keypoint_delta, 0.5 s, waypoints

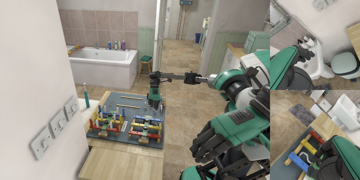R 147 698 884, 0 100 0, -4 0 -100, 2, tips 16 34 123, 16 58 124, 6 44 73, -10 40 65, -21 39 59. L 210 349 277, 0 100 0, 100 0 9, 96, tips 15 12 123, 21 -106 124, 4 -106 125, -13 -107 122, -28 -104 102. Base. Camera 831, 0 53 85, 100 -1 0

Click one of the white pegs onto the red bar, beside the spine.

R507534596508501507492500493t500495501i499507502m500500501r500500501l500500501 L500500500 B500500500
